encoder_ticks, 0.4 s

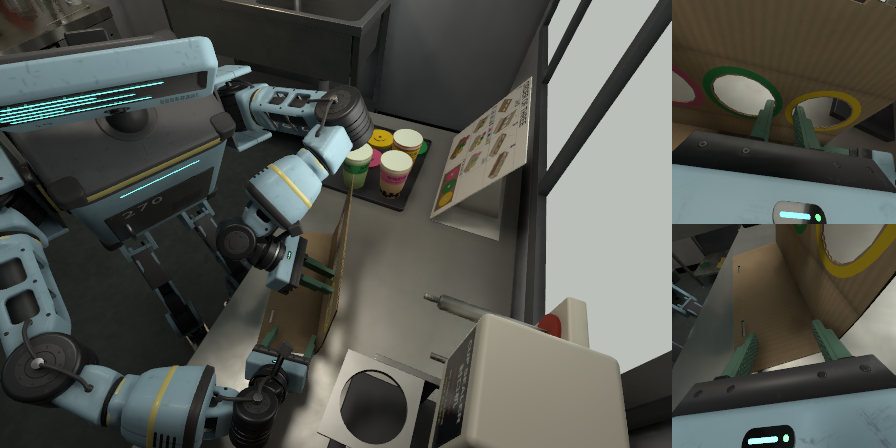R joints 110 13 -93 55 -35 75 -95, 541 35 17, -47 73 -50, 84 54 0, 75. L joints 141 15 -114 115 -118 107 -44, 533 140 121, 63 53 -57, 65 -76 0, 27. Torso joints 329. Base. Camera 801 -117 751, -45 46 -77, 69 73 3
3297,2198,986,2674,1651,2903,962,75,3657,2222,756,3353,701,3265,1549,27,329,0,0,2048

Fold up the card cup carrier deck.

3288,2194,971,2671,1631,2890,955,75,3668,2196,737,3355,707,3273,1575,0,330,0,0,2048
